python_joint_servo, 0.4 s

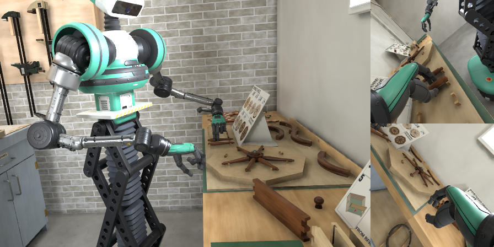R joints -22 22 -11 118 50 -38 -50, 367 -102 946, 36 20 -91, 58 71 39, 26, tips 15 26 124, 24 67 125, 6 67 125, -10 40 66, -21 39 60. L joints -23 44 22 70 103 -86 -112, 243 462 884, 10 -25 -96, -35 90 -27, 15, tips 15 -32 124, 23 -63 125, 6 -61 125, -10 -40 63, -21 -39 57. Torso joints 446. Base. Camera 775 -974 1344, -43 87 -23, 90 43 -7
right.servo_j([-0.386, 0.387, -0.187, 2.057, 0.876, -0.660, -0.869])
right.gripper.move(0.026)
right.move_thumb(0.015, 0.026, 0.124)
right.move_index(0.024, 0.067, 0.125)
right.move_middle(0.006, 0.067, 0.125)
right.move_ring(-0.010, 0.040, 0.066)
right.move_little(-0.021, 0.039, 0.060)
left.servo_j([-0.397, 0.761, 0.387, 1.217, 1.801, -1.496, -1.962])
left.gripper.move(0.015)
left.move_thumb(0.015, -0.032, 0.124)
left.move_index(0.023, -0.063, 0.125)
left.move_middle(0.006, -0.061, 0.125)
left.move_ring(-0.010, -0.040, 0.063)
left.move_little(-0.021, -0.039, 0.057)
torso.move(0.446)
base.move(0.000, 0.000, 0.000)

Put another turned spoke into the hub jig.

right.servo_j([-0.386, 0.388, -0.187, 2.057, 0.878, -0.659, -0.870])
right.move_thumb(0.015, 0.027, 0.124)
right.move_middle(0.006, 0.068, 0.125)
right.move_ring(-0.010, 0.041, 0.066)
left.servo_j([-0.564, 0.747, 0.515, 1.477, 1.804, -1.378, -1.790])
left.gripper.move(0.000)
left.move_thumb(0.016, -0.037, 0.123)
left.move_index(0.023, -0.059, 0.124)
left.move_middle(0.006, -0.060, 0.125)
left.move_ring(-0.010, -0.041, 0.059)
left.move_little(-0.021, -0.041, 0.053)
